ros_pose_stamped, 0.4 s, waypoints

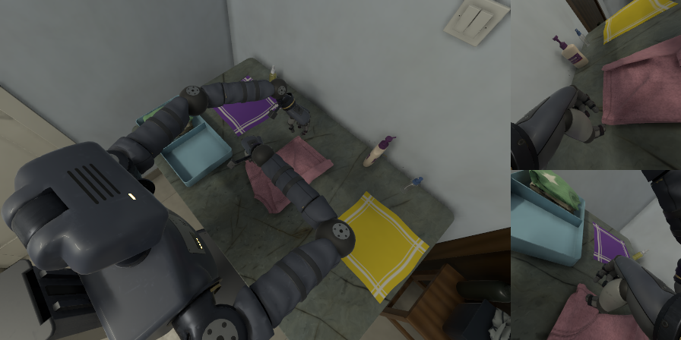R 461 178 69, 4 10 -99, 35 93 10, 15, tips 15 26 125, 15 68 125, 7 43 74, -10 40 66, -21 39 59. L 699 131 55, 2 -3 -100, -43 90 -4, 14, tips 15 -26 125, 15 -67 126, 6 -43 74, -10 -40 66, -21 -39 59. Base. Camera 189 -203 876, 27 34 -90, 76 -65 -2
right_pose: {position: {x: 0.4608, y: 0.1777, z: 0.0691}, orientation: {x: 0.176, y: 0.983, z: 0.051, w: 0.010}}
right_gripper: {position: 0.0149}
right_thumb: {thumb_x: 0.0152, thumb_y: 0.0257, thumb_z: 0.1247}
right_index: {index_x: 0.0151, index_y: 0.0678, index_z: 0.1252}
right_middle: {middle_x: 0.0066, middle_y: 0.0432, middle_z: 0.0744}
right_ring: {ring_x: -0.0097, ring_y: 0.0401, ring_z: 0.0665}
right_little: {little_x: -0.0209, little_y: 0.0393, little_z: 0.0593}
left_pose: {position: {x: 0.6992, y: 0.1313, z: 0.0551}, orientation: {x: -0.222, y: 0.975, z: -0.018, w: 0.005}}
left_gripper: {position: 0.0141}
left_thumb: {thumb_x: 0.0148, thumb_y: -0.0263, thumb_z: 0.1245}
left_index: {index_x: 0.0148, index_y: -0.0674, index_z: 0.1257}
left_middle: {middle_x: 0.0064, middle_y: -0.0432, middle_z: 0.0743}
left_ring: {ring_x: -0.0099, ring_y: -0.0403, ring_z: 0.0657}
left_little: {little_x: -0.0214, little_y: -0.0390, little_z: 0.0594}
base: {forward: 0.0000, left: 0.0000, turn_left: 0.000}

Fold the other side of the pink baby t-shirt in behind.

right_pose: {position: {x: 0.4614, y: 0.1844, z: 0.0459}, orientation: {x: 0.177, y: 0.984, z: 0.028, w: 0.004}}
right_gripper: {position: 0.0146}
right_thumb: {thumb_x: 0.0153, thumb_y: 0.0259, thumb_z: 0.1243}
right_index: {index_x: 0.0156, index_y: 0.0674, index_z: 0.1250}
right_middle: {middle_x: 0.0065, middle_y: 0.0432, middle_z: 0.0737}
right_ring: {ring_x: -0.0097, ring_y: 0.0401, ring_z: 0.0666}
right_little: {little_x: -0.0216, little_y: 0.0393, little_z: 0.0594}
left_pose: {position: {x: 0.6985, y: 0.1290, z: 0.0383}, orientation: {x: -0.218, y: 0.976, z: -0.010, w: 0.002}}
left_thumb: {thumb_x: 0.0145, thumb_y: -0.0269, thumb_z: 0.1248}
left_index: {index_x: 0.0146, index_y: -0.0673, index_z: 0.1256}
left_middle: {middle_x: 0.0064, middle_y: -0.0436, middle_z: 0.0744}
left_ring: {ring_x: -0.0100, ring_y: -0.0407, ring_z: 0.0652}
left_little: {little_x: -0.0206, little_y: -0.0389, little_z: 0.0591}
base: {forward: 0.0002, left: 0.0000, turn_left: 0.000}
